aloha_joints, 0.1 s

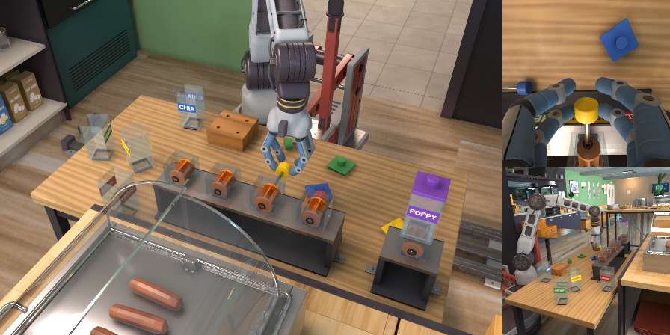R joints -36 16 93 -2 69 -60, 753 310 127, 5 0 -100, -12 99 0, 23, tips 18 -19 147, 18 19 147, -18 21 147, -18 -21 147. Torso joints 165. Base. Camera 1538 699 865, -65 -40 -65, -52 86 -1
[-0.631, 0.277, 1.623, -0.029, 1.198, -1.047, 0.18, 0.018, -0.019, 0.147, 0.018, 0.019, 0.147, -0.018, 0.021, 0.147, -0.018, -0.021, 0.147, 0.165, 0.000, 0.000, 0.000]

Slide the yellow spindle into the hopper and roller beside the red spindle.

[-0.627, 0.287, 1.608, -0.030, 1.200, -1.051, 0.18, 0.018, -0.020, 0.146, 0.018, 0.019, 0.147, -0.018, -0.002, 0.137, -0.018, 0.003, 0.137, 0.165, 0.000, 0.000, 0.000]
